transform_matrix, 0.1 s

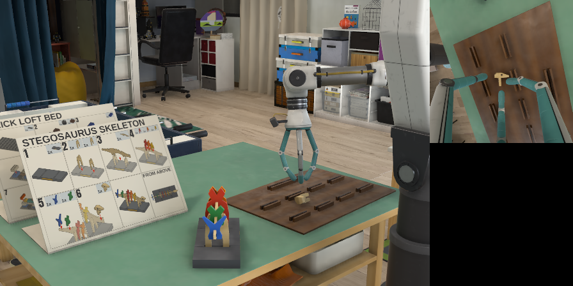R 536 -190 842, -18 8 -98, 75 -64 -19, 43, tips 0 -45 200, 17 10 199, -17 10 199. Base. Camera -576 866 1377, 80 -54 -27, -56 -83 -1
matrix: 0.638 0.748 -0.184 0.536 0.768 -0.636 0.076 -0.190 -0.060 -0.190 -0.980 0.842; gripper: 0.043; thumb: 0.000 -0.045 0.200; index: 0.017 0.010 0.199; middle: -0.017 0.010 0.199
base: 0.000 0.000 0.000

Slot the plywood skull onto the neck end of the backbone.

matrix: 0.476 0.845 -0.244 0.541 0.874 -0.485 0.026 -0.184 -0.096 -0.226 -0.969 0.840; thumb: 0.000 -0.045 0.199
